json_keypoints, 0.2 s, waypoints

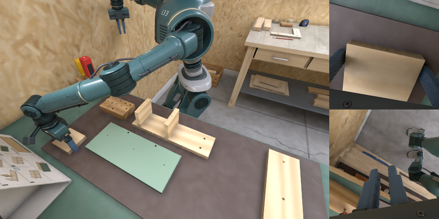R 350 -227 1106, 0 0 -100, -99 -17 0, 14. L 587 391 876, 0 0 -100, 83 -56 0, 110. Base. Camera 207 816 1429, -7 -72 -70, -99 12 -2
{"right": {"points": [350.4, -227.3, 1226.3, 367.3, -224.4, 1106.3, 333.7, -230.1, 1106.3]}, "left": {"points": [587.0, 390.8, 995.5, 640.8, 354.5, 875.6, 533.8, 427.7, 875.4]}, "base": [0.0, 0.0, 0.000]}

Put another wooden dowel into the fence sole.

{"left": {"points": [586.1, 391.2, 995.5, 630.1, 361.6, 875.6, 542.8, 421.3, 875.5]}, "base": [-0.1, 0.1, 0.000]}
